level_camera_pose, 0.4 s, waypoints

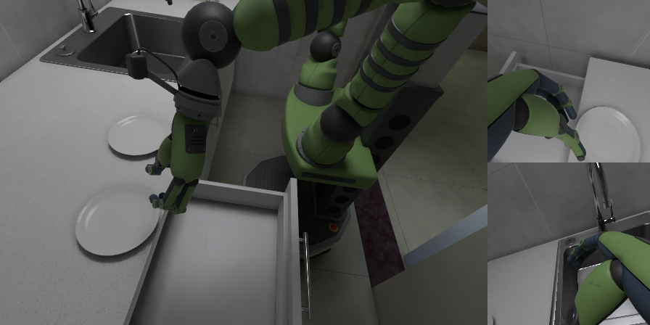R -146 302 901, -32 63 -71, -92 -1 40, 118, tips 15 -28 141, 23 110 144, 6 110 144. L -115 367 256, -52 85 11, -37 -34 86, 39, tips 15 -14 146, 23 -68 144, 6 -68 143. Camera 1417, 8 76 65, 99 -10 0
R464576475468563429408499540118t500500500i500500500m500500500 L471592314448585511463466586039t500500500i500500500m500500500

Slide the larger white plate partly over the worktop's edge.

L464602319462591485441488580040i500499500
